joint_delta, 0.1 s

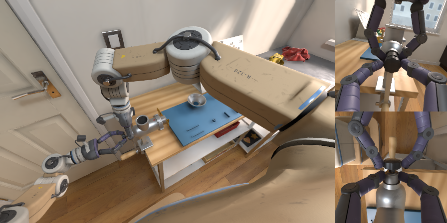R joints 95 -7 -108 58 -73 18 158, 428 -40 137, -6 8 -100, 100 -2 -6, 17, tips 0 -17 145, 0 17 145. L joints 47 2 -111 14 62 67 -153, 431 -12 131, -1 -100 -1, -98 1 20, 29, tips 0 24 145, 0 -21 146. Torso joints 536. Base. Head -29 49. Camera 89 -37 623, 57 -32 -75, -49 -87 0

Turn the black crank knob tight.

R501504502506499498502485t500525487i500467483 L500500500500500500500499t500499500i500500500 B500500500
